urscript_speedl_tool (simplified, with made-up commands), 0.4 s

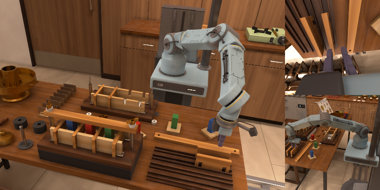R 319 600 687, 0 100 1, 18 -1 98, 21. Base. Camera 704, 3 51 86, 100 -5 0

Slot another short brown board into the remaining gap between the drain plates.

speedl(in_tool([-0.038, -0.021, 0.013, 0.01, 0.00, 0.12]), a=5)
rq_move(181)
set_base([0.000, 0.000, 0.000])
